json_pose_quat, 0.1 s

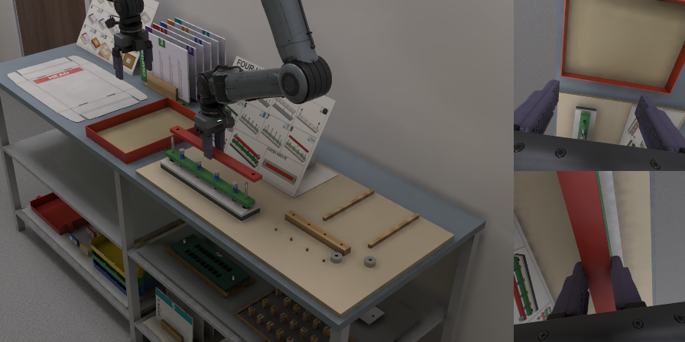R 37 -96 153, 0 0 -100, -100 -1 0, 30. L 40 291 266, 0 0 -100, 100 0 0, 94. Base. Camera -1023 -1422 1145, 58 62 -53, 74 -67 2
{"right": {"position": [0.037, -0.096, 0.153], "rotation": [0.000, 0.709, -0.705, 0.003], "gripper": 0.030}, "left": {"position": [0.040, 0.291, 0.266], "rotation": [0.001, 0.708, 0.707, 0.001], "gripper": 0.094}, "base": [0.000, 0.000, 0.000]}

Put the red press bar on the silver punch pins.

{"right": {"position": [0.032, -0.077, 0.144], "rotation": [-0.001, 0.709, -0.705, 0.001], "gripper": 0.000}, "left": {"rotation": [0.001, 0.708, 0.707, 0.000]}}
